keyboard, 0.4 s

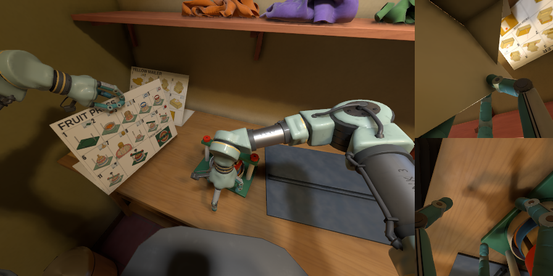R 49 529 288, -1 100 -1, 38 1 93, 110, tips 0 -63 147, 54 31 146, -55 32 147. L -311 272 498, 49 64 59, -76 0 65, 0, tips 0 13 145, 3 -3 146, -7 1 145. Base. Head 8 42. Camera 591, 0 67 74, 100 0 0

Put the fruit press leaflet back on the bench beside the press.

R> a6 f36 w18 i1 L> z12
